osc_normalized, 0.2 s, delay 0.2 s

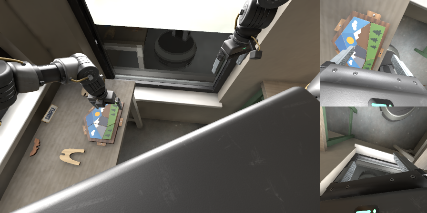R 391 -450 327, 0 0 -100, 0 100 0, 110. L 539 72 109, 0 -1 -100, -45 -89 0, 110. Base. Camera 109 -26 778, 43 -19 -88, -40 -92 0

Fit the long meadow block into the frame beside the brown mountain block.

[0.000, 0.000, 0.000, 0.000, 0.000, 0.000, -1.00, 0.003, 0.003, 0.010, 0.000, 0.000, 0.000, -0.99, 0.000, 0.000, 0.000]
